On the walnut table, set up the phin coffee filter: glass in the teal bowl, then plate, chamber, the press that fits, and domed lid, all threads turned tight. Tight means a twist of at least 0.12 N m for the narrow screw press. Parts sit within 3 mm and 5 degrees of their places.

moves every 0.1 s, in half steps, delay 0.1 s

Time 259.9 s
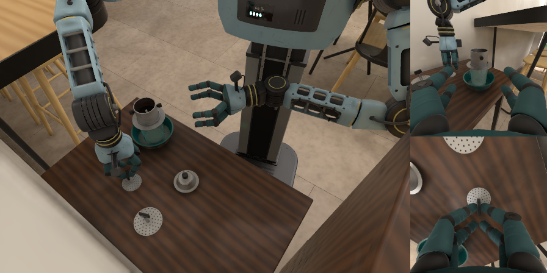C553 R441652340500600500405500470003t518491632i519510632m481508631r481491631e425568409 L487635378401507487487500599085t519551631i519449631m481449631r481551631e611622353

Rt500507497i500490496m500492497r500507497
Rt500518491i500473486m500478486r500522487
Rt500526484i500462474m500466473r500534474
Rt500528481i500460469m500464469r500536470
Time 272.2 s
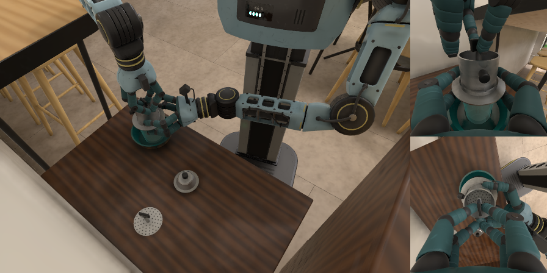C553 R456624370500600500578500563005t519491631i519512631m481509630r481494630e420561437 L455641374401507487487500599052t519534630i519465631m481462631r481538631e581625358

R512498525500346500500t500486500i500510500r500486501
R506498525500344502500t500493500m500508500r500490500
R502498526500342500500t500499500m500504500r500495500e501506522
R497498525500344500500t500501500e500502528
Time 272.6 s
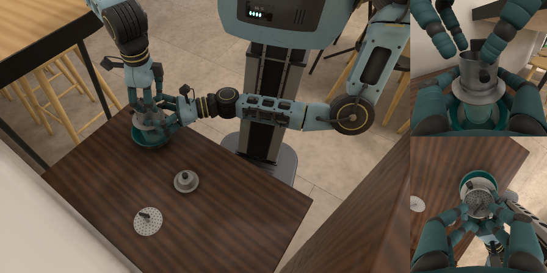C553 R458624373500600500507500600032t519475631i519524631m481522631r481479631e420563439 L455641374401507487487500599052t519534630i519465631m481462631r481538631e581624358

R491498523500344500500
R487498520498344500500
R482500515498342500500
R479500511500342500500
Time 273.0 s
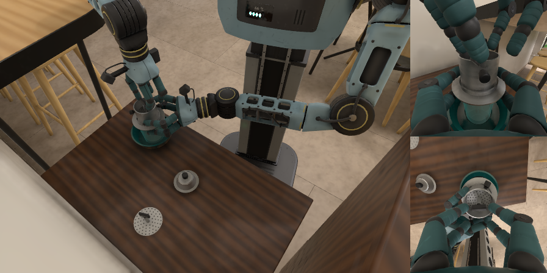C553 R457624377500600500427500569032t519476631i519524631m481523631r481476631e420564444 L455641374401507487487500599052t519534630i519465631m481462631r481538631e581625358

R479500507500342502500t500504500i500495500m500496500r500504500
R480498501500344502500
R484498498500370500500t500504500m500496500
R492498499500416500500t500504500i500495500m500496500r500504500
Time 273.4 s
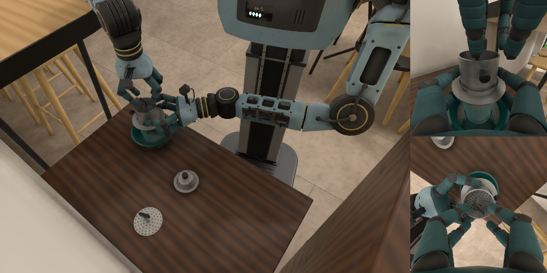C553 R453624378500600500401500487027t519479631i519521631m481521631r481479631e420566447 L455641374401507487487500599052t519534630i519465631m481462631r481538631e581625358

Rt500504500i500495500m500496500r500504500
Rt500504500m500496500r500504500
Rt500504500i500495500m500496500r500504500
Rt500504500i500495500m500496500r500504500
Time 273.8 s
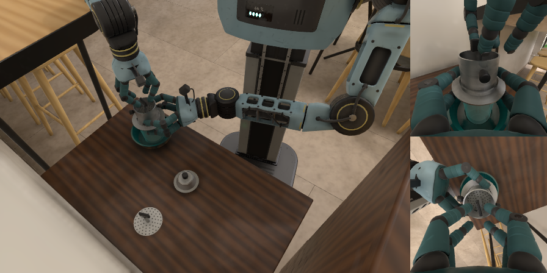C553 R452624378500600500412500453017t519483631i519516631m481517631r481483631e420566448 L455641374401507487487500599052t519534630i519465631m481462631r481538631e581625358

Rt500504500m500496500r500504500
Rt500504500i500495500m500496500r500504500
R506500501500522500500t500504500i500495500m500496500r500504500
R513500504500570500500t500504500i500499500m500496500r500504500
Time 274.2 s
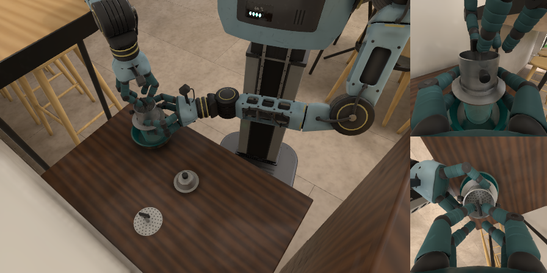C553 R452624378500600500412500453008t519488631i519512631m481513631r481487631e420566448 L455641374401507487487500599052t519534630i519466631m481462631r481538631e581625358

R521500505500614500500t500504500i500501499m500496500r500504500e501492494
R527500502500642500500t500499500m500501500r500504500e500490486
R526500496500654500500r500504501e499488480
R525502490500658500500t500502499i500496499m500498499r500502499e499486476
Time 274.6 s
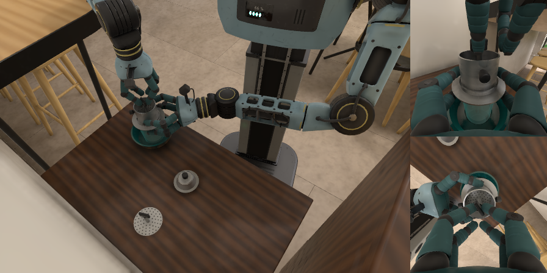C553 R454624378500600500400500501006t518490631i519513631m481509631r481491631e420565447 L455641374401507487487500599052t519534630i519465631m481462631r481538631e581624358

R522500487500660500500t500509496i500488495m500488495r500509495e498488472
R520500483500660500500t500515493i500480491m500480490r500516490e498486472
R515500480500660500500t500516493i500478489m500479489r500518489
R511498478500660500500t500514494m500481490r500517490
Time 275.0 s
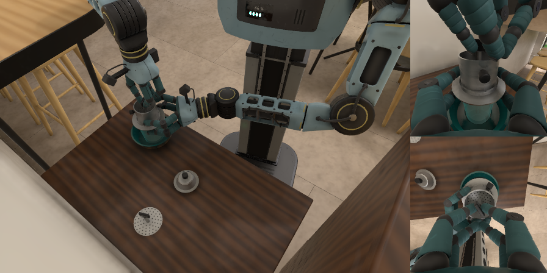C553 R457624376500600500438500578003t518491630i519511630m481506629r481495629e420563442 L455641374401507487487500599052t519534630i519466631m481462631r481538631e581624358

R505498477500660500500
R501498478500660500500
R495498478500660500500
R489498481500660500500e502490486
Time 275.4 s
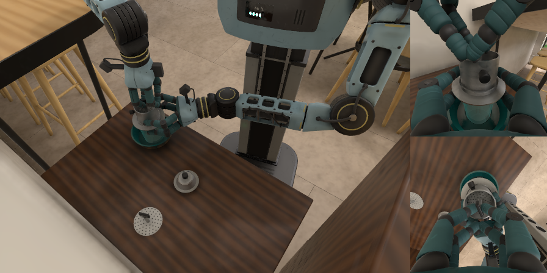C553 R458624372500600500522500597001t518493630i519511630m481506629r481495629e420562438 L455641374401507487487500599052t519534630i519466631m481462631r481538631e581625358

R490498485500636500500t500507497i500488495m500490495r500510495e501492492
R493498491500582500500t500501500i500499500m500499500r500501500
R502498500500512500500t500498500i500502500m500502500r500498500
R511498509500440500500t500496500i500504500m500504500r500496500
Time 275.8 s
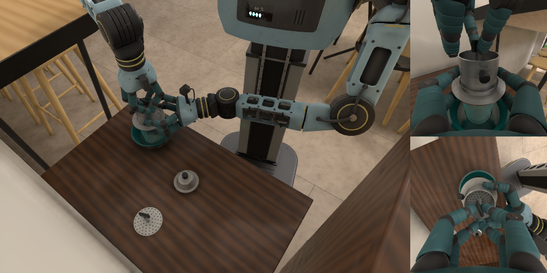C553 R456624370500600500584500555003t519492630i519511630m481506630r481494630e420561436 L455641374401507487487500599052t519534630i519465631m481462631r481538631e581625358

R516498516498388500500t500490500i500509500m500510500r500490500
R517498522498360500500t500485500i500514500m500514501r500485501
R514498524498348500500t500488500i500509500m500513501r500486501e500504516
R508498525500344500500t500493500i500505500m500509501e501500518
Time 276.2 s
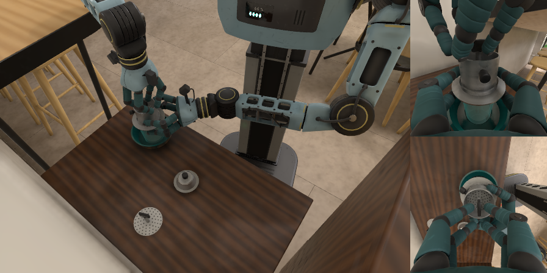C553 R458624371500600500550500587020t519483631i519519631m481514630r481486630e420562438 L455641374401507487487500599052t519534630i519466631m481462631r481538631e581625358

R502498526500342502500
R497498525500342502500m500503500r500497500
R491498523500344500500
R487498520500344500500
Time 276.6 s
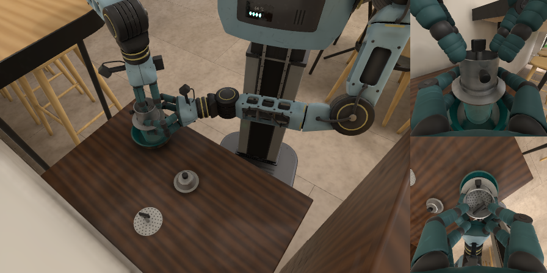C553 R458624375500600500465500594031t519476631i519524631m481523631r481477631e420563441 L455641374401507487487500599052t519534630i519466631m481462631r481538631e581625358

R482498517500344500500
R482500513500342500500
R479500507500342500500t500504500i500496500m500495500r500504500
R480500501500342500500
